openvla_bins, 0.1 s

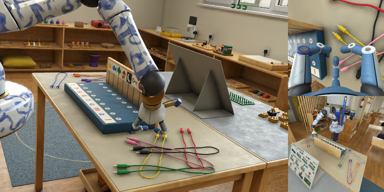R 28 113 1162, 1 59 81, -20 79 -58, 26, tips 0 -21 133, 18 11 133, -18 10 132. Base. Camera 1244, 12 -95 -30

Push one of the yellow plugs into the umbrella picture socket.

129 128 128 128 128 129 47 128 128 128 128 128 128 128 128 128 128 128 128
